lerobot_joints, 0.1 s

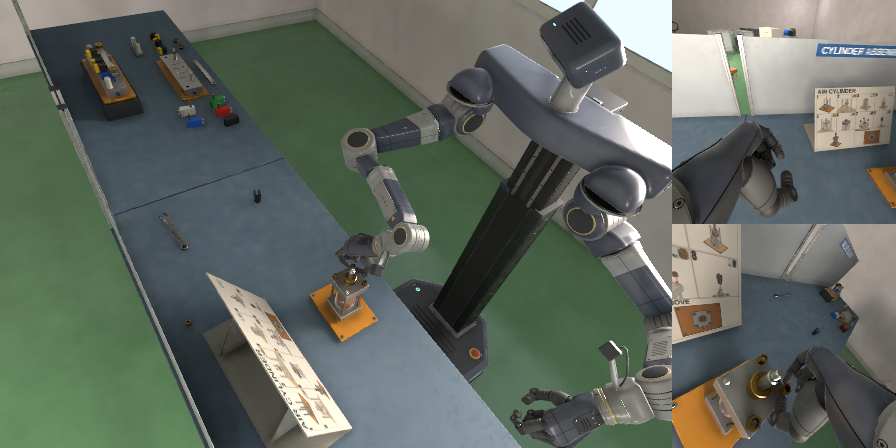R joints 13 72 -92 85 47 -114 135, 486 -97 147, 0 0 -100, 40 -92 0, 10, tips 17 29 107, 18 62 108, 7 45 63, -10 42 56, -22 42 51. L joints 88 69 -64 88 96 -72 15, 485 399 311, 10 -61 -79, -98 -18 1, 9, tips 18 -30 106, 18 -64 107, 6 -43 74, -10 -40 66, -22 -39 59. Torso joints 640. Base. Camera 999 371 1122, -44 -48 -76, -82 57 11
{"right_j1.pos": 12.7, "right_j2.pos": 72.1, "right_j3.pos": -92.3, "right_j4.pos": 84.9, "right_j5.pos": 46.6, "right_j6.pos": -113.8, "right_j7.pos": 134.9, "right_grip.pos": 10, "right_thumb_x.pos": 17.4, "right_thumb_y.pos": 29.1, "right_thumb_z.pos": 106.7, "right_index_x.pos": 17.8, "right_index_y.pos": 62.2, "right_index_z.pos": 108.2, "right_middle_x.pos": 6.6, "right_middle_y.pos": 45.3, "right_middle_z.pos": 62.5, "right_ring_x.pos": -9.8, "right_ring_y.pos": 41.7, "right_ring_z.pos": 56.0, "right_little_x.pos": -22.0, "right_little_y.pos": 42.3, "right_little_z.pos": 50.8, "left_j1.pos": 87.5, "left_j2.pos": 68.6, "left_j3.pos": -64.3, "left_j4.pos": 87.9, "left_j5.pos": 96.4, "left_j6.pos": -71.9, "left_j7.pos": 15.1, "left_grip.pos": 9, "left_thumb_x.pos": 17.7, "left_thumb_y.pos": -29.8, "left_thumb_z.pos": 106.3, "left_index_x.pos": 18.0, "left_index_y.pos": -63.8, "left_index_z.pos": 107.3, "left_middle_x.pos": 6.1, "left_middle_y.pos": -43.2, "left_middle_z.pos": 74.3, "left_ring_x.pos": -9.9, "left_ring_y.pos": -40.0, "left_ring_z.pos": 65.7, "left_little_x.pos": -21.5, "left_little_y.pos": -39.3, "left_little_z.pos": 59.3, "t1.pos": 639.8, "forward.pos": 0.0, "left.pos": 0.0, "turn_left.pos": 0.0}

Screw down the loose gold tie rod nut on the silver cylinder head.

{"right_j1.pos": 12.8, "right_j2.pos": 72.1, "right_j3.pos": -92.4, "right_j4.pos": 85.2, "right_j5.pos": 46.5, "right_j6.pos": -113.7, "right_j7.pos": 134.6, "right_grip.pos": 10, "right_thumb_x.pos": 17.5, "right_thumb_y.pos": 28.8, "right_thumb_z.pos": 106.9, "right_index_x.pos": 17.3, "right_index_y.pos": 64.0, "right_index_z.pos": 108.1, "right_middle_x.pos": 6.6, "right_middle_y.pos": 43.2, "right_middle_z.pos": 69.2, "right_ring_x.pos": -9.8, "right_ring_y.pos": 41.2, "right_ring_z.pos": 60.1, "right_little_x.pos": -21.5, "right_little_y.pos": 40.7, "right_little_z.pos": 54.9, "left_j1.pos": 87.6, "left_j2.pos": 68.6, "left_j3.pos": -64.3, "left_j4.pos": 87.9, "left_j5.pos": 96.4, "left_j6.pos": -71.9, "left_j7.pos": 15.1, "left_grip.pos": 9, "left_thumb_x.pos": 18.4, "left_thumb_y.pos": -29.9, "left_thumb_z.pos": 106.4, "left_index_x.pos": 17.5, "left_index_y.pos": -64.4, "left_index_z.pos": 107.3, "left_middle_x.pos": 6.0, "left_middle_y.pos": -43.2, "left_middle_z.pos": 74.7, "left_ring_x.pos": -9.9, "left_ring_y.pos": -39.9, "left_ring_z.pos": 65.7, "left_little_x.pos": -21.4, "left_little_y.pos": -39.3, "left_little_z.pos": 58.7, "t1.pos": 639.8, "forward.pos": -0.1, "left.pos": 0.0, "turn_left.pos": 0.0}
